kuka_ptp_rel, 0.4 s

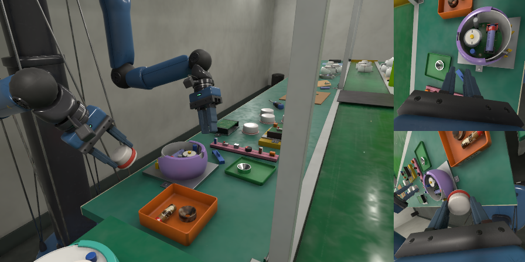R joints 2 -20 124 36 -91 -165, 352 -96 123, 20 58 -79, -16 -78 -61, 49. L joints 7 -8 116 23 -89 77, 453 174 113, 34 -35 -87, -92 8 -39, 22. Torso joints 699. Base. Camera 798 -455 383, -49 79 -36, 85 52 -2

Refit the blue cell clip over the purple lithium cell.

R: GRIP(41.0)
L: PTP_REL {A1 7.31, A2 0.47, A3 -4.63, A4 7.66, A5 4.26, A6 33.83}
